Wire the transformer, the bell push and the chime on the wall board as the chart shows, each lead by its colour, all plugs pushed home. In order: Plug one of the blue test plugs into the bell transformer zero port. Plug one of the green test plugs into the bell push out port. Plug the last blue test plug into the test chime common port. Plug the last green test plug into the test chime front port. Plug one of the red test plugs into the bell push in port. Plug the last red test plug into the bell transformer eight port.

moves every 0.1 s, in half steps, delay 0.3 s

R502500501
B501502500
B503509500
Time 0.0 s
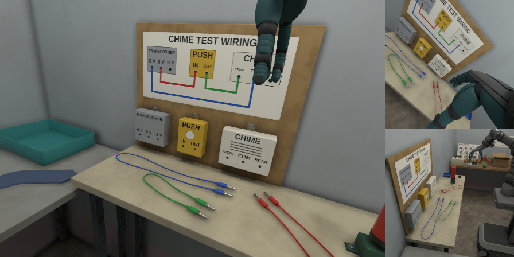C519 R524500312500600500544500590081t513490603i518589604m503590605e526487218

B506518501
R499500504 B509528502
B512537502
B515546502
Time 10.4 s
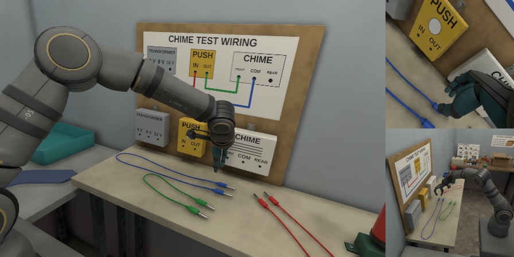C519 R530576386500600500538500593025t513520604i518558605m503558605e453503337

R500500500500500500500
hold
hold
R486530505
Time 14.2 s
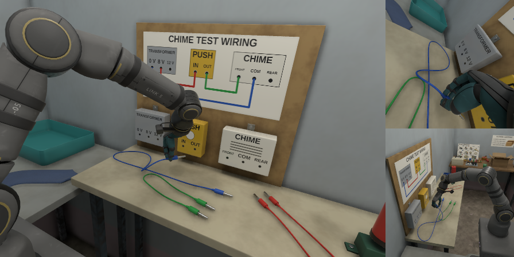C519 R487575396504599491456510589007t513531604i518549604m503552605e443497333

R412494534495452496500
R413496536495452496500
R413496536495452496500
R415496539497452497500e476514529
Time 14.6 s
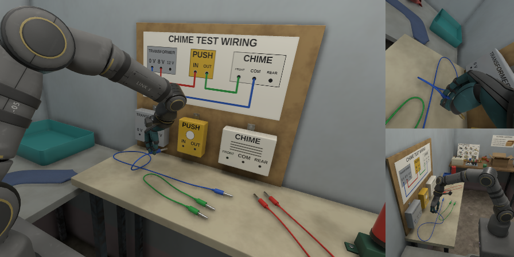C519 R472573401508599490433513573007t513531604i518549604m503552605e440496334

R416496541497452497500
R419498546497452495500
R427498546499458496500
R442498544499466498500
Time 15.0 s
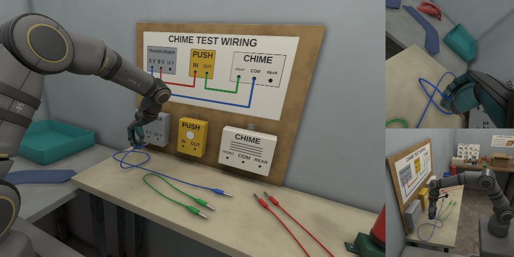C519 R458572408513599490416516552007t513531604i518549604m503552605e437498337

R462500533501476498500
R482500520
R493500509
hold
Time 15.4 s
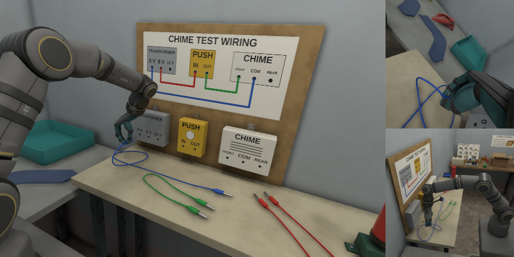C519 R446572415518598492407519531007t513531604i518549604m503552605e433502343

hold
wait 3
R502498499
hold
hold
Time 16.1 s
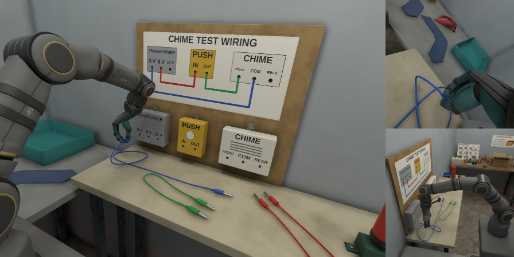C519 R444572417518598493406519527007t513531604i518549604m503552605e433503345

R508498515489504503500
R513498527482510505500
R518498534482510505500
R516500531
R512500524
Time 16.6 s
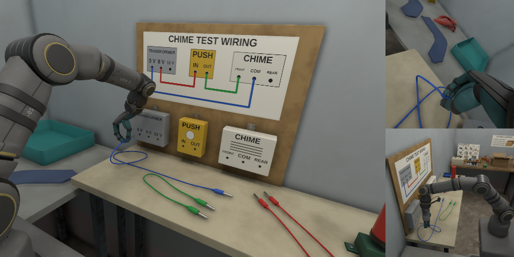C519 R445572418518598491406519528007t513531604i518549604m503552605e433504346

R511500520
R508500515
R508498515
R506498514
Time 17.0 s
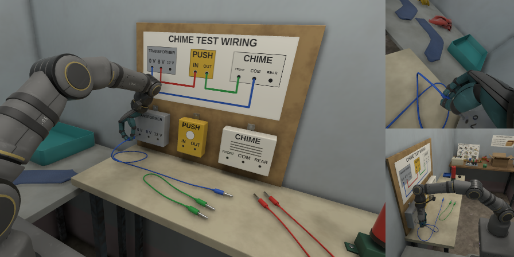C519 R447572423515598484407520530007t513531604i518549604m503552605e436512353

R508498515502500499500
R507498512505500497500
R508498510507500498500
R504500507
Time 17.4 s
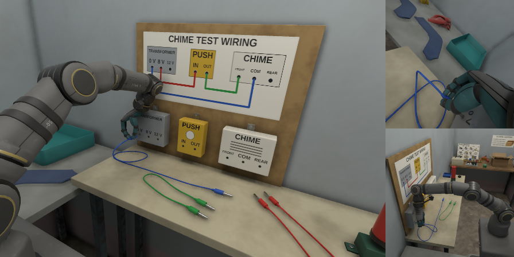C519 R448572425515598484407520530007t513531604i518549604m503552605e438515355

hold
R503500503
hold
hold
